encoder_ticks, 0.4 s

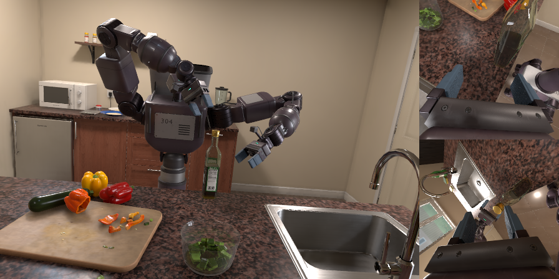R joints 158 44 -107 116 -69 35 136, 467 122 376, 40 48 -78, -42 -66 -62, 56. L joints 95 118 -103 135 -30 27 -81, 452 320 173, 38 -73 -58, -92 -38 -11, 94. Torso joints 213. Camera 1602 85 514, -97 6 -22, 4 99 10
3843,2552,830,3370,1261,2442,3592,56,3132,3392,879,3585,1711,2358,1131,94,213

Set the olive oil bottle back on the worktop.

3835,2617,831,3455,987,2387,3819,56,3095,3411,940,3598,1576,2352,1276,94,213
